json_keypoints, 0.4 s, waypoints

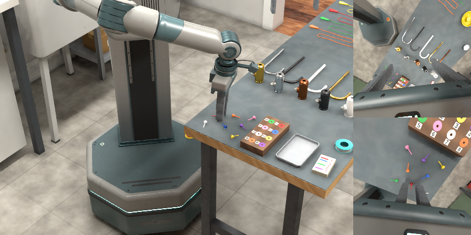R 498 230 17, -2 -6 -100, 89 -46 1, 20. L 344 491 299, 0 0 -100, 0 100 0, 128. Camera 1994 -62 1171, -79 8 -61, 12 99 -3
{"right": {"points": [500.5, 237.7, 136.7, 479.7, 239.8, 16.9, 515.4, 221.0, 17.1]}, "left": {"points": [344.0, 491.6, 418.6, 343.8, 565.4, 298.4, 343.7, 417.4, 298.7]}}

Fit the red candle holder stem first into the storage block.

{"right": {"points": [500.8, 237.2, 132.4, 479.4, 239.9, 12.6, 515.4, 221.4, 12.6]}, "left": {"points": [343.4, 491.3, 418.7, 343.4, 565.2, 298.7, 343.3, 417.2, 298.8]}}
